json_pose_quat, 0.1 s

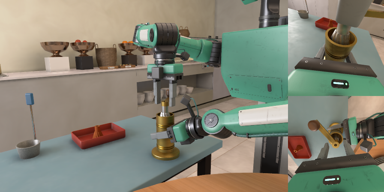R 584 -21 185, 1 0 -100, -25 97 0, 50. L 589 -41 71, 31 -89 -34, -94 -33 0, 59. Camera 978 510 334, -50 -84 -19, -86 52 -3
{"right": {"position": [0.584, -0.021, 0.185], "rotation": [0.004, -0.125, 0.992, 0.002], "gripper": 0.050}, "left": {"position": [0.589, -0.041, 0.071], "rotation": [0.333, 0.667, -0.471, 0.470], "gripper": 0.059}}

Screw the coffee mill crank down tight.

{"right": {"position": [0.584, -0.021, 0.187], "rotation": [0.003, -0.122, 0.993, 0.002]}, "left": {"position": [0.590, -0.041, 0.072], "rotation": [0.331, 0.669, -0.469, 0.472], "gripper": 0.049}}
